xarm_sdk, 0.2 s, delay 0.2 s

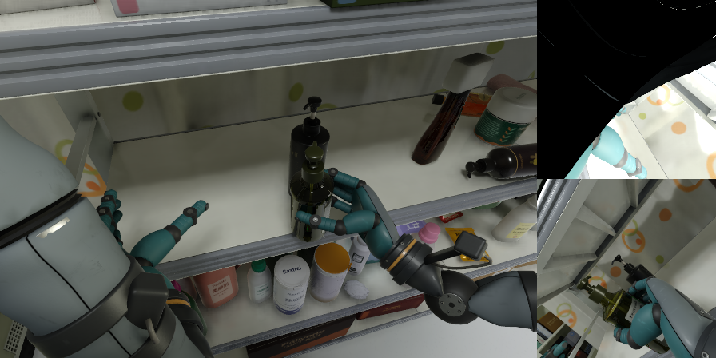R 392 -154 115, 44 90 2, 89 -44 14, 50, tips 14 14 124, 21 79 125, 4 79 125, -13 79 122, -27 88 110. L 396 55 159, 92 -36 -14, -36 -93 0, 96, tips 15 12 123, 21 -106 124, 4 -106 125, -13 -107 122, -28 -104 102. Camera 132 -24 441, 68 -18 -71, -26 -97 0
right.set_servo_cartesian([392.3, -154.3, 115.3, 80.4, -82.0, 163.6])
right.set_gripper_position(440)
right.move_thumb(13.7, 14.2, 124.2)
right.move_index(21.2, 79.0, 125.0)
right.move_middle(4.2, 78.8, 125.1)
right.move_ring(-12.6, 79.4, 121.8)
right.move_little(-27.4, 87.6, 109.7)
left.set_servo_cartesian([395.8, 55.3, 159.3, -179.6, -82.2, -21.5])
left.set_gripper_position(850)
left.move_thumb(15.0, 12.0, 123.1)
left.move_index(21.1, -105.6, 124.2)
left.move_middle(4.0, -106.2, 125.3)
left.move_ring(-12.6, -106.9, 121.5)
left.move_little(-28.2, -104.4, 102.2)

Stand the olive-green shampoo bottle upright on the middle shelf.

right.set_servo_cartesian([449.1, -73.9, 116.6, 42.2, -83.5, 192.7])
right.set_gripper_position(306)
right.move_thumb(17.3, 56.1, 111.2)
right.move_index(21.0, 55.3, 119.9)
right.move_middle(4.8, 63.6, 121.3)
right.move_ring(-12.1, 71.7, 120.7)
right.move_little(-27.5, 88.5, 109.7)
left.set_servo_cartesian([396.0, 55.2, 159.1, -179.7, -82.4, -21.4])
